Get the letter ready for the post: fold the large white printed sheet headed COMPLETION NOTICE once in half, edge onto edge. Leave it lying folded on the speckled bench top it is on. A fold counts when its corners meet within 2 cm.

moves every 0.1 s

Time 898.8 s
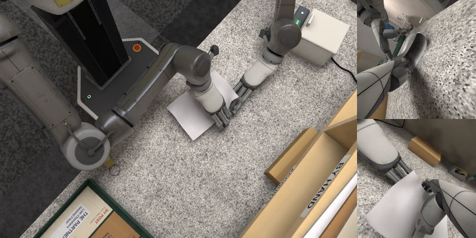C577 R516728321487598515564520426104t506464617i525637616m507638617r488639613e435672277 L555738331515592464583508555036t531394599i529345604m505338615r481344605e560643430

R497500501498501499500 L498498497504506498500t499503503
R496502501498500498500 L498497498503502494500t499503503
R496503501498500498500 L499497500503500492500
R496504501498500498500 L499496501503500493500t499503504
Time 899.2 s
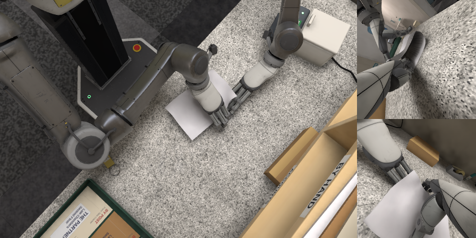C577 R515729321489599513563517424104t506464617i525637616m507638617r488639613e435673278 L555737331519593467586500551037t531395599i529345604m505338614r481344605e562638426

Lm500497496
R498501500 L499500500501500498500t499503504
Lt500501502i501500501m501496495
hold
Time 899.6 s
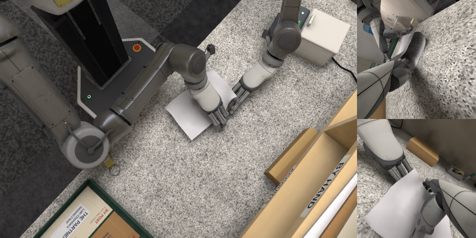C577 R515730321490599512564515424104t506464617i525637616m507638617r488639613e434674278 L555736331521593469586497551038t531395600i529345603m504337614r481344605e562636424

Lt499502503i501501502m501496494
hold
Lt499503504m500497496
Lt500501501
R498499501499500499500 Lt500502502i501502502m500497497
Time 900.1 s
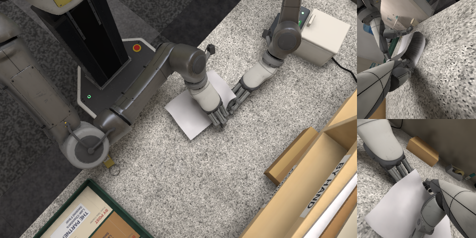C577 R515729321491599511564515424104t506464617i525637616m507638617r488639613e434674278 L555736331521593469586497551039t531395600i529344604m505336613r481344605e562636424

R497500503 Lt499503503
R496500504e502499500 Li501503503
R495501504499500499500 Lm500499498
R496501503 Lt499502502m500500499
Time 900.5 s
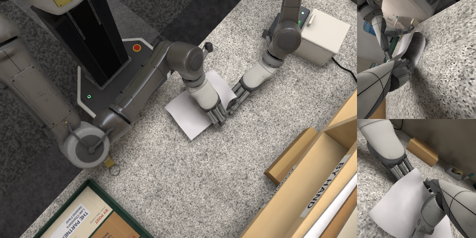C577 R514730323492599510564513424104t506464617i525637616m507638617r488639613e434674278 L555736331521593469586497551040t530396601i529345604m505334609r481344605e562636424

R496500503499500499500 Lm500501500
R496500503 Lt499502503
R496500503499500499500 Lt500501502i501503503
R496500504
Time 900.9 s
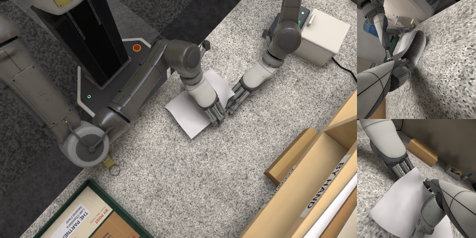C577 R513730324493599509564511424104t506464617i525637616m507638617r488639613e434675279 L555736331521593469586497550039t530395601i529345604m505335610r481344605e562636424

R496500503 Lt499503503
R497500502499500500500
hold
R499500500 Lt499502502i502502503
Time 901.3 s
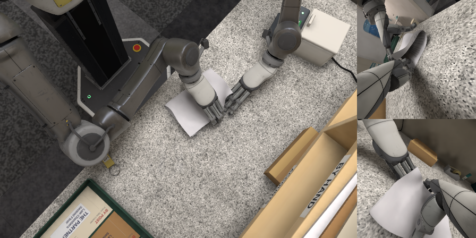C577 R512730325493599508564510424104t506464617i525637616m507638617r488639613e434676280 L555736331521593469586497550040t530396601i529345604m505335610r481344605e562636424

Lt499503504
hold
Lt499502502
Lt499502502
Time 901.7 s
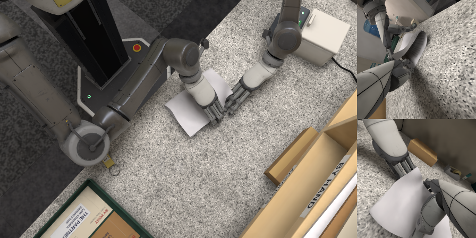C577 R512730325493599508564510424104t506464617i525637616m507638617r488639613e434676280 L555736331521593469586498551040t530396601i529345605m505335610r481344605e562636425

hold
hold
R497500502
R496500503500500499500
R495500504499500499500 Lt500501502
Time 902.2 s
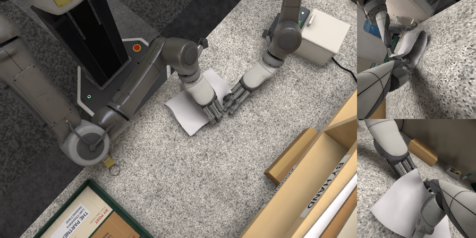C577 R511731326494600507564510424104t506464617i525638616m507638617r488639613e433676280 L555736331521593469586498551040t530396601i529345605m505335610r481344605e562636425

R495500503499500499500 Lt500501501i501503503
R496500503i499500501 Li501503503
R496501503499500499500
R496501504
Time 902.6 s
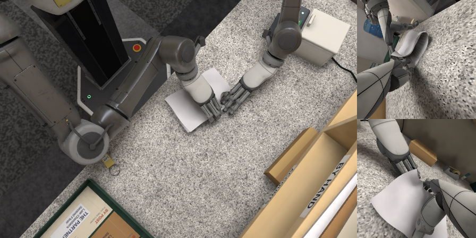C577 R510731327495600506564508424104t506464617i525638617m507638617r488639613e433677281 L555736331521593469586498550040t530396601i529345604m505335610r481344605e562636425

R496500503i500499501 Lt499502502
hold
R498500500i500499500 Lt499502503
Ri500499500
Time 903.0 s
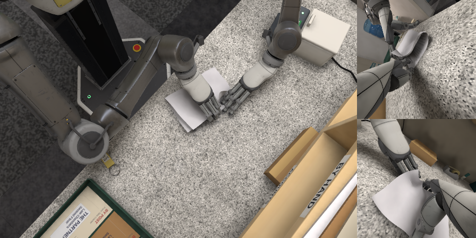C577 R509731328495600506564508424104t506464617i525637617m507638617r488639613e433678281 L555736331521593469586498550040t530396601i529345605m505335610r481344605e562636425

Ri500499500 Lt500501501
Lt500499498
Lt500498498
hold
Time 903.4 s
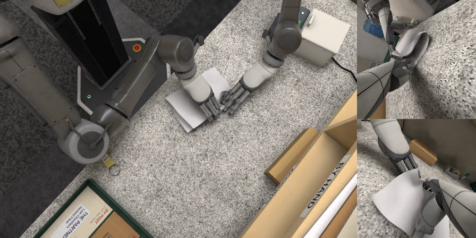C577 R510731328495600506564508424104t506464617i525637617m507638617r488639613e433678281 L555736331521593469586498550039t531395600i529345604m505335610r481344605e562636425

Lt500499500
Lt500501501
Li501504504
R500499499 Lt500499498
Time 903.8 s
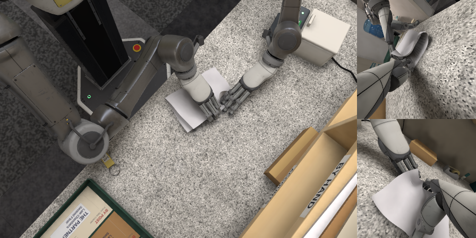C577 R509731328495600506564508424104t506464617i525637617m507638617r488639613e433678281 L555736331521593469586498550039t531395600i529345604m505335610r481344605e562636425

R503498495501500501500 Lt500500499
R507498491502500502500e504492494 Lt500501501
R508497490503500502500
R507495491503500502500
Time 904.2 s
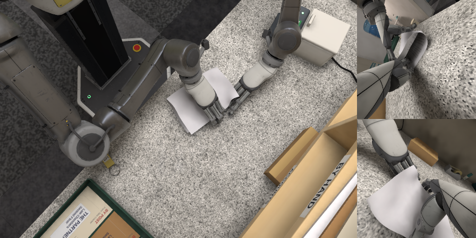C577 R513731324492599509564512424104t506464617i525637617m507638617r488639613e434675279 L555736331521593469586498550039t531395600i529345604m505335610r481344605e562636425

R505494492503500502500i500501500 Lt500499499
R503492493 Lt500499500
R501487495499500498500 L500500500501499498500t500500501
R500481497496500496500 Li501504505
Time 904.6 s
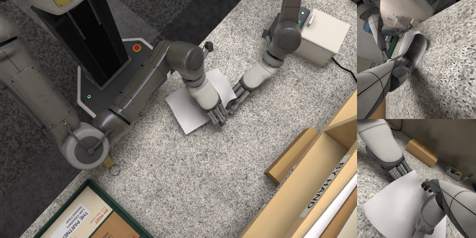C577 R514726322493599510564512424104t506464617i525638617m507638617r488639613e434673278 L555736331521593469586497551039t531395600i529345604m505335610r481344605e562636424

R498476497494500495500
R496474498492500494500e505490494 L499501500
R491472500491500493500
R487471501490500492500
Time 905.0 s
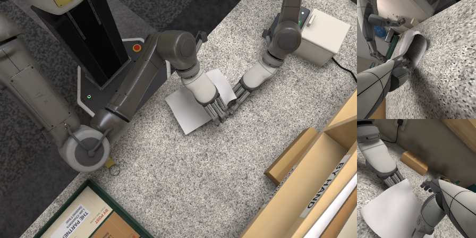C577 R512715321502600498564497424104t506464617i525638617m507638617r488639613e435670276 L555736331521593469586497551039t530395601i529345605m505335610r481344605e562635424

R482470503490500492500
R479470504490500493500
R481474505492500494500e508486494
R484479507494500495500e529451482
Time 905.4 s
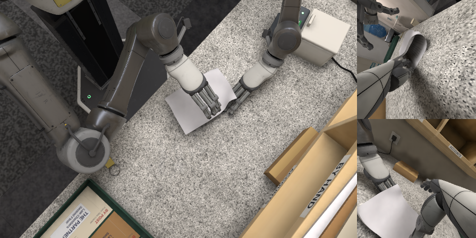C577 R505704322513598485563480425104t506464617i525638617m507638617r488639613e436668274 L555736331521593469586497551039t530395601i529345605m505335610r481344605e562636424

R485482506495500496500e551414479
R485484501495500498500e549413487
R490490498e527448496 Li501503503
Re508482499
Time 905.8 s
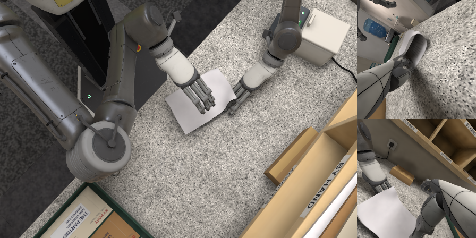C577 R501698323517596480562474426104t506464617i525638617m507638617r488639613e453639269 L555736331521593469586498551039t531395601i529345604m505335610r481344605e562636424

hold
R498500499500500500500
R499500500
hold
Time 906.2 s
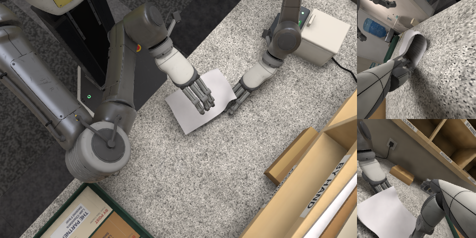C577 R501698323517596480562474426104t506464617i525638617m507638617r488639613e453639269 L555736331521593469586497551039t530395601i529345605m505335610r481344605e562635424

hold
L501501498
L502501496500499498500
L502501494500498498500
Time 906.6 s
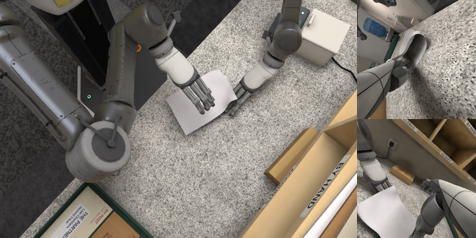C577 R501698323517597480562474426104t506464617i525638617m507638617r488639613e453639269 L556736330522593469586497551039t531395601i529345604m505335610r481344605e562636424

L500501495501497499500
L499501495501496499500
L498501495500495498500i500504505
L497501495500493498500
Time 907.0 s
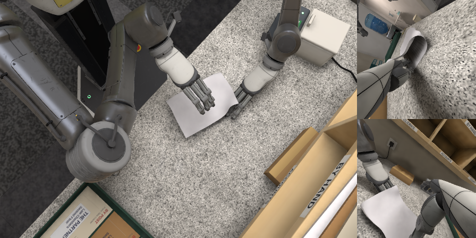C577 R501699323517597480562474426104t506464617i525638617m507638617r488639613e453639269 L556736328523593470583497556039t531395601i529345604m505335610r481344605e562636423

L496501496501490498500
L495501498501489498500
L493501500500490498500i500503504
L493501501500491499500
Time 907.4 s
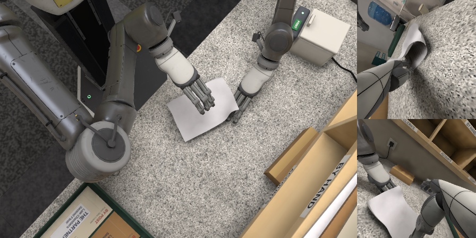C577 R501699323517597480562474426104t506464617i525638617m507638617r488639613e453639269 L554736327527593474574497567039t531395601i528345605m505335610r481344605e563635423

R499499500 L493501501501491499500i501504504
L493500501501492498500
L494500501501492498500i501506505
L494501501501493498500i501503502
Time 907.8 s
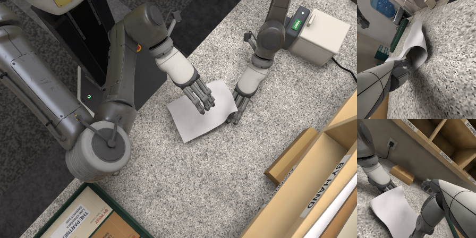C577 R501698323517597480562474426104t506464617i525638617m507638617r488639613e453639269 L552736328530593477566497575038t531395601i528347606m505335610r481344605e563633423

L494502501501493498500i501502502
L494502501501493499500
L494501501501493499500
L494501501501493499500i502502503
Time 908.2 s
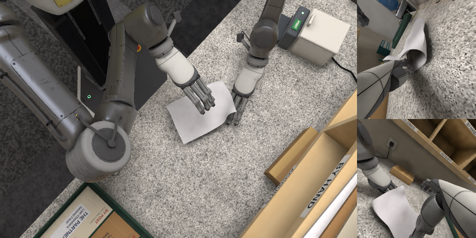C577 R501698323517597480562474426104t506464617i525638617m507638617r488639613e453639269 L550736328532593480559497581039t531395601i528346605m505335610r481344605e563632422

L494501501501494498500
L495501500
Li502503503
L498501500501499499500
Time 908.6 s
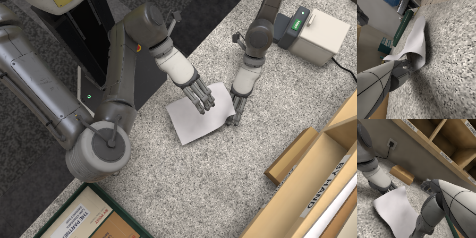C577 R501698323517597480562474426104t506464617i525638617m507638617r488639613e453639269 L549736329533593481555497583039t531395601i528345605m505335610r481344605e563631421

hold
Li502502502
R499498499501501500500t500502501i500497502m500498501r500498502 Li502502502
R502494497504503502500t500505505i500493506m500495505r500495505 L501500499498503498500
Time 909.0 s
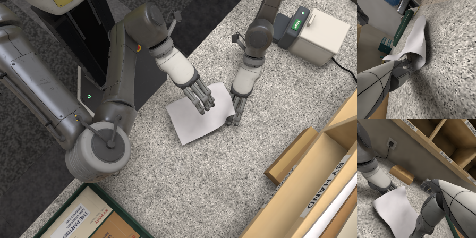C577 R501698322516597481562475425104t506465618i525636618m507636618r488637614e453639269 L549736328533593481555497583039t531395601i529345605m505335610r481344605e563631421

R505489494507505504500t501508508i500490508m500492507r500492507e495489492 L503498498495505497500
R507486493508506505500t501511507i500489508m500490508r500490508e497480491 L504498499494506497500
R507485493508506505500t501512506i500489508m500489508r500489508e500471491 L504497498493507498500i501500500
R507486493508506505500i500490507m500489508r500489507e501468492 L503497495494510502500i499498498
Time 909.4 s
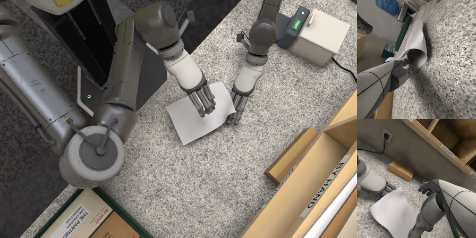C577 R504693320508599491557489418104t507478627i525623629m507624629r488625625e452632266 L550735327532589469563503577038t531395601i531347606m505335610r481344605e562639429

R507486493508507505500i500489507m500489507r500489507e501468493 L503497493496514505500
R507485492508507505500t500503500i500489505m500489505r500489506e497475492 L501497491497516507500
R507485492509506505500t500504501i500489503m500490503r500489503 L499497490497516508500i499500500
R506486491509506505500t501506503i500489501m500490501r500490501 L496496490497513508500
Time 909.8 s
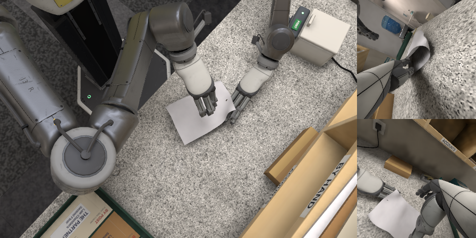C577 R508687317500600504549504413104t508485630i525608635m507610635r489610631e451622263 L551734323515590460578514561039t530395601i529345605m505335610r481344605e558648431

R506486492508506505500t501508504i500491500m500490500r500490500 L493496492497511507500
R506486492508506505500t501509503i500491500m500490500r500490500 L490496495498509507500
R506487494508506505500t501510502i500491500m500490500r500490500 L489496496498508507500
R503492496505504503500t501508501i500490500m500489501r500490500 L488496496498508507500
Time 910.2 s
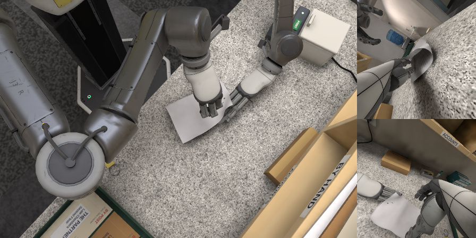C577 R510682315493599516540517410083t510496634i524595635m507597635r489597631e449618261 L546733320500589455584525549039t530395601i529345605m505335610r481344605e557652427

R501497498t501507500i500495500m500495500r500494500 L488497496498508507500
Rt501508500i500495500m500495500r500495500 L488497496498507507500
Rt501509500m500496500r500496500 L488497497498507507500
R498499501t502510500 L487497497497506506500
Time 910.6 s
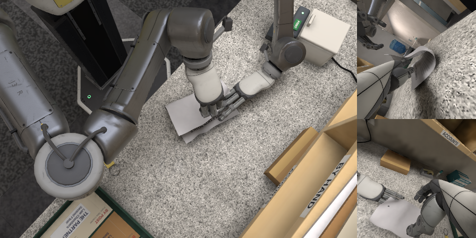C577 R511682314493598516540518410066t511507634i524589635m507589635r489590631e449618261 L541731319485587453585535538039t530395601i529345605m505335610r481344605e555655423

Rt500502500i500498500m500499500r500499500 L488497496497504506500
Rt500506500i500496500m500498500 L487497497498503505500
Rt500502500i501500500m500499500 L487497497498503505500
Rt500503500i501500500 L488497496497503505500
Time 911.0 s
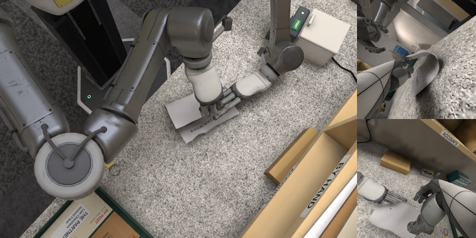C577 R511682315493598516540517410059t512512634i525586635m507588635r489589631e449618261 L537731317477584451584542534039t530395601i529345605m505335610r481344605e553658421

Ri500502500m500501500 L488498496497504505500
L488498497498504505500
L488498498498503504500
Ri500501500 L492498498498501503500
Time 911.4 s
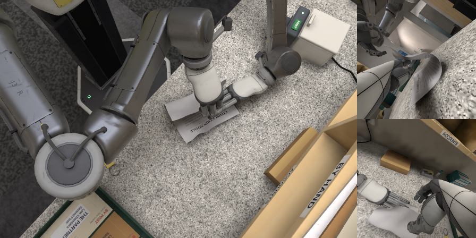C577 R511682315493598516540517410060t512513634i525588635m507589635r489589631e449618261 L531730315468580449582550527039t530395601i529345605m505335610r481344605e551661418

hold
L499499501500500500500
hold
hold
L498499500
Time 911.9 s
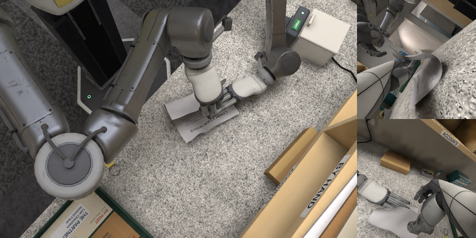C577 R511682315493598516540517410060t512513634i525589635m507589635r489589631e449618261 L531730315468579449582551527039t530395601i529345605m505335610r481344605e551662418

hold
hold
R499501498502500501500t500501500i500499500m500499500r500499500 L498500502504502501500
R500503496503499502500t501504500i500496500m500496500r500496500 L497501505508503502500
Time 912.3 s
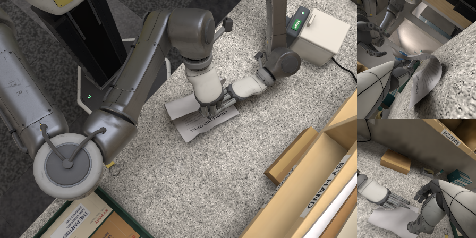C577 R511683314492598518540519410059t512513634i525588635m507588635r489589631e448618260 L531730316466581452582551527039t530395601i529345605m505335610r481344605e551661417

R501504494504498502500t501508500i500495500m500495500r500495500 L496502505509503503500
R501503494504498501500t501505500i500495500m500495500r500495500 L496502505509503503500
R500503495504498501500t501504500i500495500m500495500r500495500 L496502505509503503500
R500503495504498502500t501503500i500495500m500495500r500495500 L496502506510503503500
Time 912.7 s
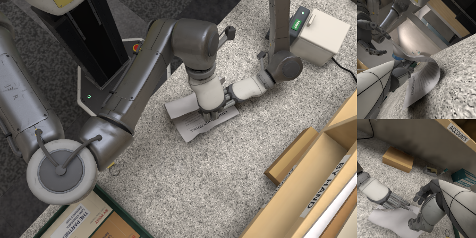C577 R512684312489597523542526413045t514520634i525581635m506581635r489582631e446619259 L530731319460585464581551531039t530395601i529345605m505335610r481344605e552659413

R500504495504499502500t501503500 L496502506510504504500
R501504495504499502500t500503500m500499500 L496502506509504503500
R501504495504498502500t500499500 L496502505509503503500
R501503495504498501500t500501500i500499500m500499500 L496502505509503503500
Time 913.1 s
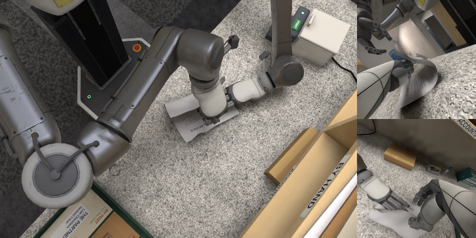C577 R512686310485595528543532416041t514522634i525579635m506579635r489579631e443620257 L528733322454586478580551533039t530395601i529345605m505335610r481344605e551658407

R500503495504499501500i500499500m500499500 L496502506509503503500
R500503496504499502500i501500500 L496501506509503503500
R500504496504498502500i500501500 L496502506510503503500
R501504495503498501500m500501500 L496503506510503503500
